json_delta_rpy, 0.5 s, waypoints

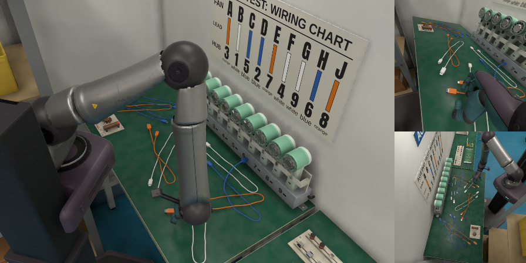R 133 -270 32, -1 34 -94, 100 3 0, 16, tips 17 25 107, 17 69 107, 6 44 74, -10 41 66, -22 39 59. Base. Camera -459 -472 901, 73 17 -66, 24 -97 1

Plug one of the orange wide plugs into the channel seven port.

{"arm": {"position": {"x": 19.4, "y": 19.2, "z": -34.7}, "rotation": {"roll": -0.4, "pitch": -0.3, "yaw": 0.5}, "thumb": {"thumb_x": -0.2, "thumb_y": -0.3, "thumb_z": -0.2}, "index": {"index_x": -0.1, "index_y": -0.1, "index_z": 0.0}, "middle": {"middle_x": 0.0, "middle_y": 0.0, "middle_z": 0.1}, "ring": {"ring_x": 0.0, "ring_y": 0.0, "ring_z": 0.1}, "little": {"little_x": 0.4, "little_y": 0.2, "little_z": -0.4}}, "base": {"forward": -0.1, "left": 0.0, "turn_left": 0.0}}
